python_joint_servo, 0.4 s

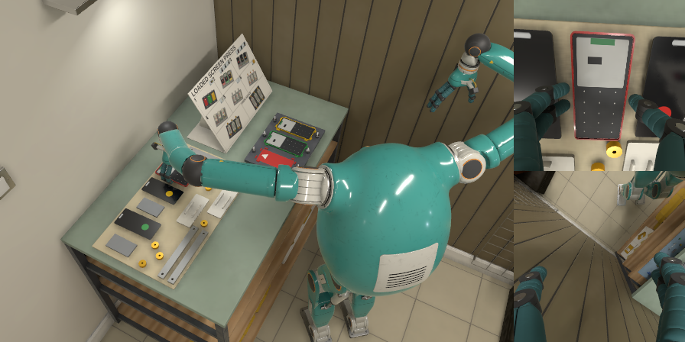R joints -18 109 63 122 -55 106 137, 267 -350 1153, 0 0 -100, 0 100 0, 126, tips 0 -75 146, 12 74 147, -12 74 147. L joints 57 84 -65 64 -81 68 -50, 449 612 832, 3 3 -100, 75 -66 1, 72, tips 0 45 146, 12 -44 147, -12 -44 147. Torso joints 472. Base. Camera -711 571 2262, 60 -15 -79, -23 -97 0
right.servo_j([-0.309, 1.911, 1.103, 2.126, -0.963, 1.848, 2.393])
right.gripper.move(0.126)
right.move_thumb(0.000, -0.075, 0.146)
right.move_index(0.012, 0.074, 0.147)
right.move_middle(-0.012, 0.074, 0.147)
left.servo_j([0.992, 1.471, -1.143, 1.118, -1.409, 1.183, -0.864])
left.gripper.move(0.072)
left.move_thumb(0.000, 0.045, 0.146)
left.move_index(0.012, -0.044, 0.147)
left.move_middle(-0.012, -0.044, 0.147)
torso.move(0.472)
base.move(0.000, 0.000, 0.000)

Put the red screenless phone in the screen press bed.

left.servo_j([0.982, 1.460, -1.145, 1.108, -1.411, 1.168, -0.867])
left.move_thumb(0.000, 0.045, 0.145)
left.move_middle(-0.012, -0.045, 0.146)
